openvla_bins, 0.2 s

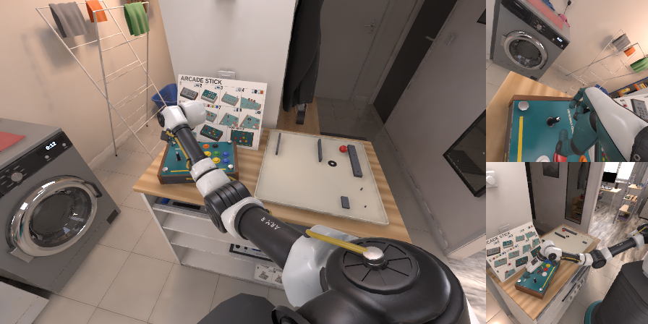R -255 -53 780, -2 66 75, -84 -41 34, 28, tips 16 18 108, 16 78 108, 6 44 74, -10 39 64, -21 38 58. Base. Head -38 42. Camera 611, 2 -73 -69

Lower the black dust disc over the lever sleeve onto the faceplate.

147 119 132 124 147 147 80 128 128 128 128 128 128 128 128 128 128 128 129 128 128 129 128 128 128 128 128
